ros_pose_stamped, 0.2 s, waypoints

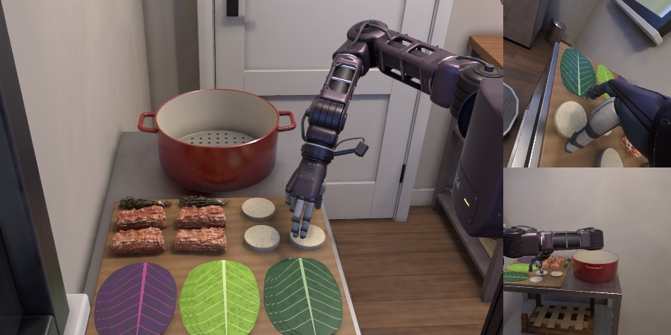R 367 -94 64, 0 0 -100, 40 92 0, 81, tips 13 -10 103, 20 89 104, 5 89 105, -8 34 55, -18 32 50. Base. Camera 449 800 763, 3 -84 -55, -100 -5 2
pose: {position: {x: 0.3674, y: -0.0940, z: 0.0643}, orientation: {x: -0.202, y: -0.979, z: 0.000, w: 0.002}}
gripper: {position: 0.0806}
thumb: {thumb_x: 0.0128, thumb_y: -0.0104, thumb_z: 0.1033}
index: {index_x: 0.0200, index_y: 0.0890, index_z: 0.1044}
middle: {middle_x: 0.0053, middle_y: 0.0892, middle_z: 0.1053}
ring: {ring_x: -0.0085, ring_y: 0.0339, ring_z: 0.0552}
little: {little_x: -0.0180, little_y: 0.0325, little_z: 0.0500}
base: {forward: 0.0000, left: 0.0000, turn_left: 0.000}

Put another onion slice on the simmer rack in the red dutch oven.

pose: {position: {x: 0.3677, y: -0.0941, z: 0.0637}, orientation: {x: -0.201, y: -0.979, z: 0.000, w: 0.002}}
thumb: {thumb_x: 0.0129, thumb_y: -0.0105, thumb_z: 0.1035}
index: {index_x: 0.0199, index_y: 0.0889, index_z: 0.1044}
middle: {middle_x: 0.0053, middle_y: 0.0894, middle_z: 0.1053}
ring: {ring_x: -0.0086, ring_y: 0.0337, ring_z: 0.0549}
little: {little_x: -0.0176, little_y: 0.0329, little_z: 0.0497}
